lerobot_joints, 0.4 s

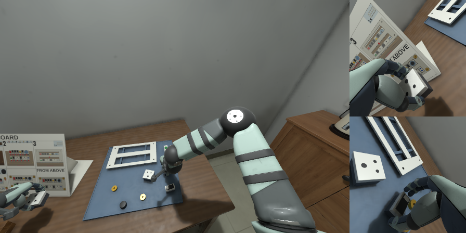R joints 115 14 52 116 52 27 0, 481 -60 825, -1 -1 -100, 99 12 -1, 56, tips 12 5 105, 20 73 106, 6 73 105, -8 34 55. L joints 156 95 38 112 69 11 -74, 441 442 900, 1 0 -100, -100 -1 -1, 38, tips 13 -13 105, 20 -64 105, 5 -64 106, -9 -36 47. Torso joints 664. Base. Camera 139 -20 1413, 78 -21 -59, -26 -97 0
{"right_j1.pos": 115.4, "right_j2.pos": 14.1, "right_j3.pos": 51.7, "right_j4.pos": 115.7, "right_j5.pos": 52.0, "right_j6.pos": 26.8, "right_j7.pos": -0.5, "right_grip.pos": 69, "right_thumb_x.pos": 12.2, "right_thumb_y.pos": 5.2, "right_thumb_z.pos": 104.5, "right_index_x.pos": 19.7, "right_index_y.pos": 73.3, "right_index_z.pos": 105.6, "right_middle_x.pos": 5.6, "right_middle_y.pos": 73.3, "right_middle_z.pos": 105.3, "right_ring_x.pos": -8.2, "right_ring_y.pos": 33.8, "right_ring_z.pos": 55.1, "left_j1.pos": 156.4, "left_j2.pos": 95.0, "left_j3.pos": 37.6, "left_j4.pos": 111.5, "left_j5.pos": 68.7, "left_j6.pos": 10.9, "left_j7.pos": -73.9, "left_grip.pos": 47, "left_thumb_x.pos": 12.9, "left_thumb_y.pos": -13.1, "left_thumb_z.pos": 104.6, "left_index_x.pos": 20.0, "left_index_y.pos": -63.7, "left_index_z.pos": 105.2, "left_middle_x.pos": 5.4, "left_middle_y.pos": -63.5, "left_middle_z.pos": 105.5, "left_ring_x.pos": -9.0, "left_ring_y.pos": -36.5, "left_ring_z.pos": 47.1, "t1.pos": 663.7, "forward.pos": 0.0, "left.pos": 0.0, "turn_left.pos": 0.0}

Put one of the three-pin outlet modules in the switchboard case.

{"right_j1.pos": 113.3, "right_j2.pos": 14.2, "right_j3.pos": 51.7, "right_j4.pos": 115.0, "right_j5.pos": 51.9, "right_j6.pos": 28.6, "right_j7.pos": -1.2, "right_grip.pos": 69, "right_thumb_x.pos": 12.3, "right_thumb_y.pos": 5.1, "right_thumb_z.pos": 104.5, "right_index_x.pos": 20.5, "right_index_y.pos": 73.7, "right_index_z.pos": 105.7, "right_middle_x.pos": 5.6, "right_middle_y.pos": 72.4, "right_middle_z.pos": 105.3, "right_ring_x.pos": -8.2, "right_ring_y.pos": 33.8, "right_ring_z.pos": 55.2, "left_j1.pos": 156.4, "left_j2.pos": 95.1, "left_j3.pos": 37.6, "left_j4.pos": 111.5, "left_j5.pos": 68.7, "left_j6.pos": 10.9, "left_j7.pos": -74.0, "left_grip.pos": 29, "left_thumb_x.pos": 14.2, "left_thumb_y.pos": -28.1, "left_thumb_z.pos": 102.5, "left_index_x.pos": 19.5, "left_index_y.pos": -56.5, "left_index_z.pos": 104.1, "left_middle_x.pos": 5.2, "left_middle_y.pos": -56.6, "left_middle_z.pos": 104.0, "left_ring_x.pos": -9.0, "left_ring_y.pos": -36.6, "left_ring_z.pos": 47.1, "t1.pos": 664.1, "forward.pos": 0.0, "left.pos": 0.0, "turn_left.pos": 0.0}
